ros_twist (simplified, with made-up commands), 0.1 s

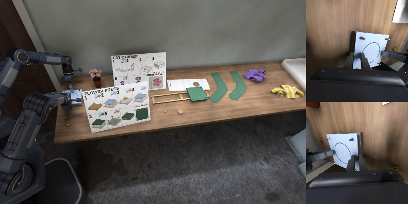R 453 247 45, 19 45 -87, -37 -79 -49, 12. L 513 367 41, -20 -44 -88, -37 -80 48, 22. Base. Camera 384 -701 1172, 41 45 -79, 81 -58 9

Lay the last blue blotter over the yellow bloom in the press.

right_twist: {linear: {x: 0.000, y: 0.000, z: 0.000}, angular: {x: 0.00, y: 0.00, z: 0.00}}
right_gripper: {position: 0.021}
left_twist: {linear: {x: 0.000, y: 0.000, z: 0.000}, angular: {x: 0.00, y: 0.00, z: 0.00}}
left_gripper: {position: 0.021}
cmd_vel: {linear: {x: 0.000, y: 0.000}, angular: {z: 0.00}}
